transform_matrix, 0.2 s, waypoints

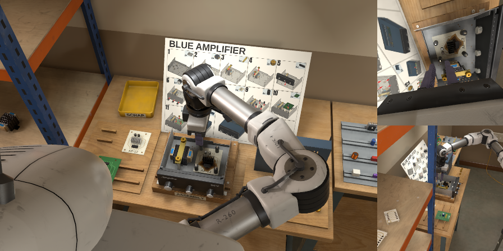R 718 -45 105, 0 0 -100, -100 -1 0, 24. Base. Camera 75 -190 961, 61 17 -77, 21 -98 -4
matrix: 0.007 -1.000 0.003 0.718 -1.000 -0.007 0.001 -0.045 -0.001 -0.003 -1.000 0.105; gripper: 0.024
base: 0.000 0.000 0.000

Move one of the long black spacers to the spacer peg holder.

matrix: 0.008 -1.000 0.005 0.718 -1.000 -0.008 0.002 -0.045 -0.002 -0.005 -1.000 0.084
